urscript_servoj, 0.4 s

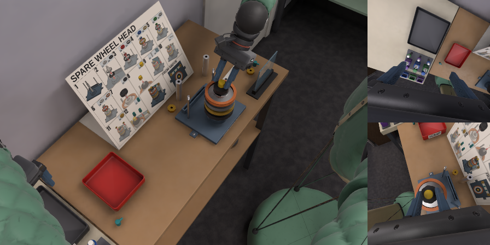R joints 92 44 -104 137 -110 52 24, 525 5 1059, 12 48 -87, 97 -26 0, 32. L joints -30 117 20 101 111 -73 19, 709 594 1186, 0 0 -100, 0 -100 0, 110. Torso joints 776. Camera 298 659 1903, 26 -47 -84, -88 -47 -1
servoj([1.6122, 0.7651, -1.8189, 2.3942, -1.9218, 0.9073, 0.4132]) # right
rq_move(181) # right
servoj([-0.5312, 2.0456, 0.3461, 1.7572, 1.9387, -1.2750, 0.3376]) # left
rq_move(0) # left
set_torso([0.776])

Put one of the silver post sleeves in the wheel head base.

servoj([1.6783, 0.8111, -1.8033, 2.4178, -1.8176, 0.9249, 0.3642]) # right
servoj([-0.5300, 2.0452, 0.3458, 1.7574, 1.9388, -1.2759, 0.3375]) # left
